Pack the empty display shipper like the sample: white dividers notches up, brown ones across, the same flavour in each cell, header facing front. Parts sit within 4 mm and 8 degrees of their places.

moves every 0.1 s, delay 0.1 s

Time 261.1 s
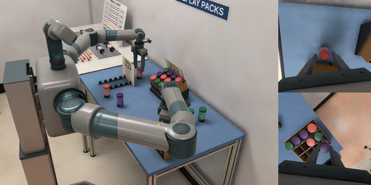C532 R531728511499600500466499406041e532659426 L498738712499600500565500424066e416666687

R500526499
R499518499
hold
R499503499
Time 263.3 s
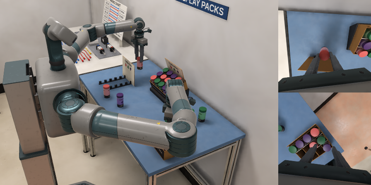C532 R544722515499600500466499406066e534655430 L499712702500600500561500421041e415656687

R562499520 L507494434499511501500
R564500520 L507497431499511500500
R563499520 L506498430499511500500
R563499520 L506499430499512500500
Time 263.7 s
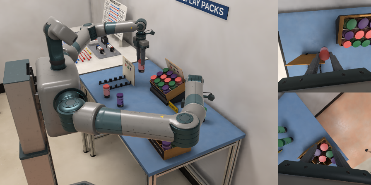C532 R564723522498600499466499406066e538655441 L501712681500600501551501414041e417656687

R560500519 L507499430499512500500
R556500518 L507499430499511500500
R544501514 L507499430499511500500
R530500509 L507499431499511500500e532498490
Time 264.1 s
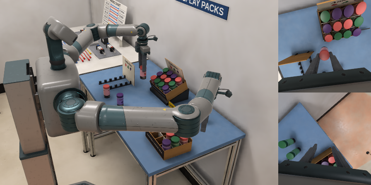C532 R585723529498600500466499406066e540656456 L504712654500600501537501407041e424656685

R515500504 L507499430499512500500e535496488
L507499430499512500500e539495485
L508499430499512501500
L510499431499511501500
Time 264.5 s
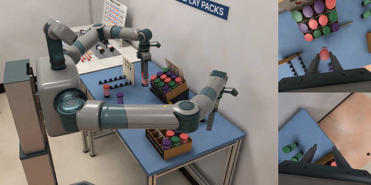C532 R588723530499600500466499406066e541656459 L507712633500600501525501403041e436654680

R500499499 L512499432499511500500
L513499433499512500500
L515499433499512500500
L516499433500512500500e551496464
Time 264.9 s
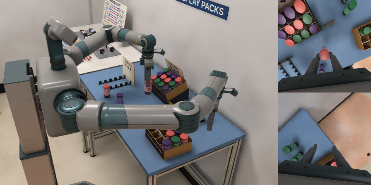C532 R588723530500600500466499406066e541656459 L511712610499600500510500401041e454654671

L518500433500512499500e549496462
L518499434500512499500
L518499434499512499500
L517499434499512500500
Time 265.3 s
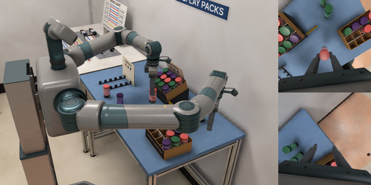C532 R588723530500600500466500406066e541656459 L519712583499600500494500400041e471652656

L517500434499512500500
L517500434500512500500
L518500435500511499500
L517499435500511499500
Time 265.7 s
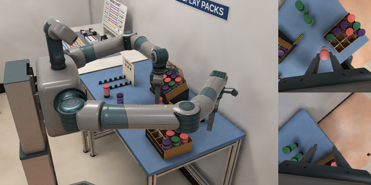C532 R588723530500600500466500406066e541656459 L526712560499600501480500402041e485652637

L517499438499511499500e528498445
L515499442499511499500
L511499455499509499500
L507499469499506499500
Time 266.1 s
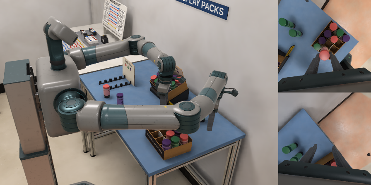C532 R588723529500600500466500406066e541656459 L531712541499600500468500405041e494651619

L503499485
hold
hold
hold
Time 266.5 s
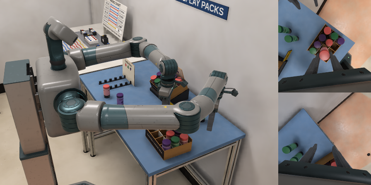C532 R588723530500600500466500406066e541656459 L531712538500600500467499406041e495652615

hold
L499498500
hold
hold
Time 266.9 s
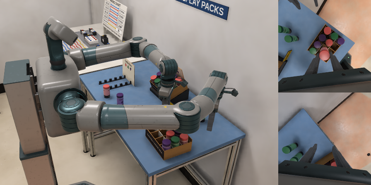C532 R588723529500600500466500406066e541656459 L532712538499600500467499406041e495651615

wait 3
R498499501 L498499502
R498498502 L498500503
hold
hold
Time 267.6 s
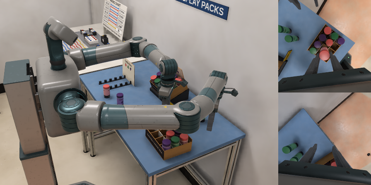C532 R588723530500600500466500406066e541656459 L531712539500600500467499406041e495652616

hold
hold
L498507500
L498517500
L498527500
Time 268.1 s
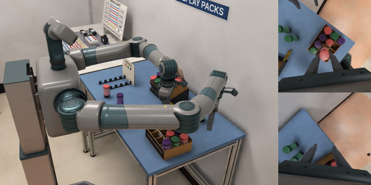C532 R588722530500600500466500406066e541656459 L531716539500600500467500406041e495653616

L499532500
L498534500
L498534500
L498534500
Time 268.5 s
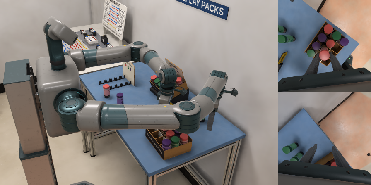C532 R588723530500600500466500406066e541656459 L531727539499600500467500406041e496660616

L499533501
L499526501
L498517501
L499507500500500499500
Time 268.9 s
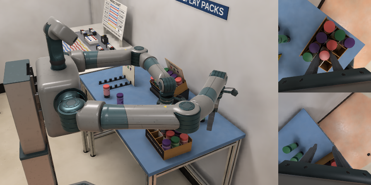C532 R588723530500600500466500406066e541656459 L531737539499600500467499406041e496667616

L499502500501500499515
L499500500501500500508
hold
hold
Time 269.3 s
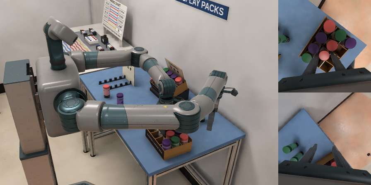C532 R588723530500600500466500406066e541656459 L531738539500600501467500406049e496667615

L498499501
R498499501
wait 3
R495499509 L499490501
R492500520 L499481501
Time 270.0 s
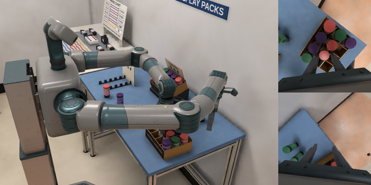C532 R588723530500600500466500406066e541656459 L531737539499600501467500406049e496666615

R486501537 L498469501
R481501550 L496464505
R477501559 L485468518
R476501562 L473478533500500501517
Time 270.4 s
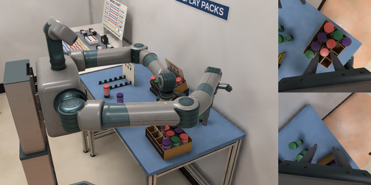C532 R582723546499600500466499406066e541656471 L530726540500600501467501406049e495660618

R476502562 L463489545500500502500
R477502562 L460496551501500503500
R478502559 L458499552501500503500
R479501554 L458500551501500503500
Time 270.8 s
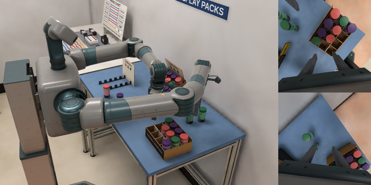C532 R574725570499600499466499406066e539657490 L515724559498600501467500406066e487659635

R483501541 L458500551501500503500
R488500528 L458500551501500504500e465501547
R494500514 L458500551501500504500e461498547
Re497499508 L458500551502500504500
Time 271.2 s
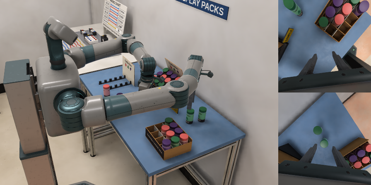C532 R570725580500600499466499406066e536657501 L503724575495600501467500406066e475659652

L458500551
L458500551502500503500
L458501551501500503500
L458500551501500504500
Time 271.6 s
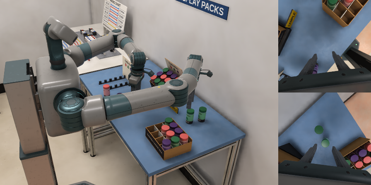C532 R570725580500600500466500406066e536656502 L488724594492600503467500406066e458658668

L459500551
L459500550502500503500
L461500548502500503500
L464499543
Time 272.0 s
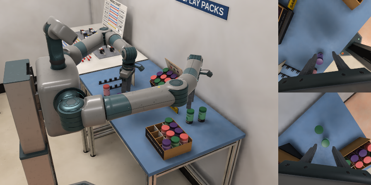C532 R570725580500600500466499406066e536656502 L473725614489599504467500406066e436660680

R499499498 L472499533501500502500
L481499522501500502500
L490499511
hold
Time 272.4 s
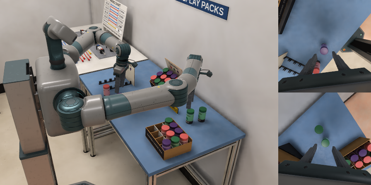C532 R570725580500600500466499406066e536656501 L467725622487599504466500406066e423660685

hold
hold
hold
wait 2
R500499497 L500499497
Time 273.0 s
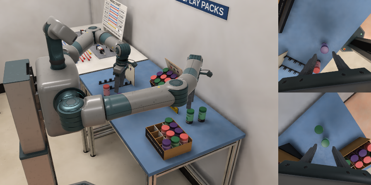C532 R570725580500600500466499406066e536656501 L466725622487599505467500406066e423660685

hold
L500499497
R499499498
hold
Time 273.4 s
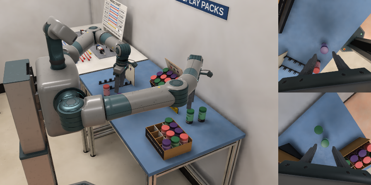C532 R570725579500600500466499406066e536656501 L467725621487599505467500406066e424660685

hold
R499506498
R500514497501499500500
R500526497
R501532497
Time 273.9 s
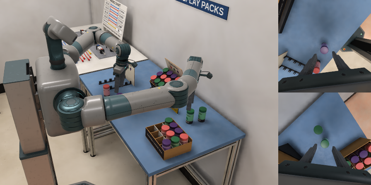C532 R570730579500600500467500406066e537659500 L467725621487599505467500406066e424660685

R500529498
R499521499
R499511499
hold
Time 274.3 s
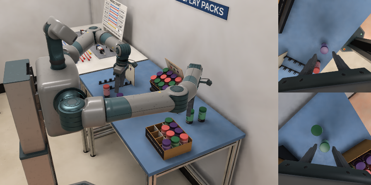C532 R571738579500600500467500406066e537664500 L467725621487599505467500406066e424660685

R499500498
R499499498500500499467
hold
hold
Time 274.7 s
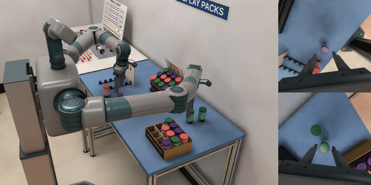C532 R570739579500600500467500406041e537664500 L467725621487599505467500406066e424660685

hold
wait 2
R499490499500500500490
R499479499
R499461499
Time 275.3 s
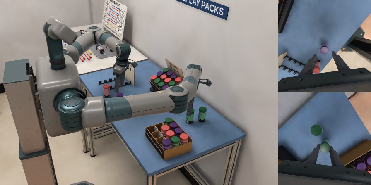C532 R570735579500600500467500406041e537663500 L467725621487599505467500406066e424660685

R499448498
R495440494
R490442487
R479459473
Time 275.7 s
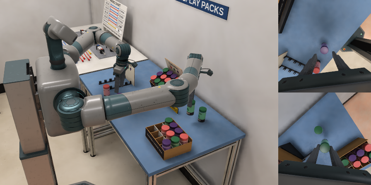C532 R569715577501600500467500406041e537652498 L467725621487599505467500406066e424660685

R469477461
R462492452
R459497448
R458500448
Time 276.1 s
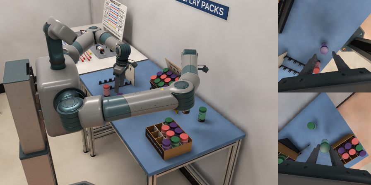C532 R556712561502600501467501406041e540649479 L467725621487599505467500406066e424660685

R458500448
R458500449
R458500448e497499450
R458500448e495499451 Le502497499
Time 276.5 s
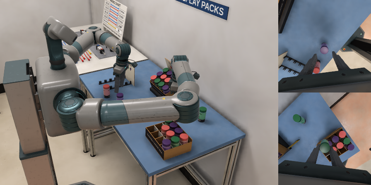C532 R542712543502600501467501406041e540648460 L467725621487599505467500406066e423660685

R459501448e493499453
R460500451e492500456
R463500455
R471500466
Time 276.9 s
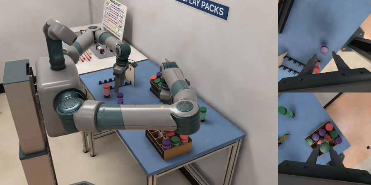C532 R530712528501600501467501406041e537648443 L467725621487599505467500406066e423660685

R480500476
R490500487
hold
R498500498
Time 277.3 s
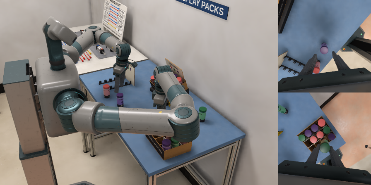C532 R525712522501600500467500406041e536648438 L467725621487599505467500406066e424660685

hold
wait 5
R500499500
hold
hold
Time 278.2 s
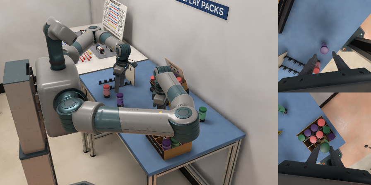C532 R525712522500600500467500406041e536648438 L467725621487599505467500406066e424660685

hold
R499509499 L499506499
R500518499500501501500 L499514499
R500528499 L499525499
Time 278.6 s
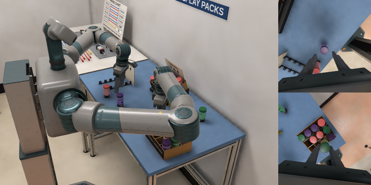C532 R525716522500600500467500406041e536650438 L467728621487599505467500406066e424661685

R500532499 L499531499
R499534499 L499528499
R499534499e501518501 L499520499
R499534499501500499500 L499510499e499504501
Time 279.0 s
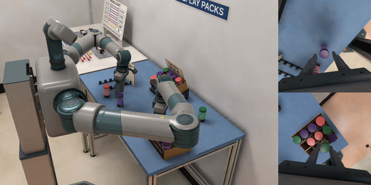C532 R525727522499600500466499406041e537657438 L466736621486599505467500406066e424666685

R499533499
R499525499
R499518499 L499500499
hold
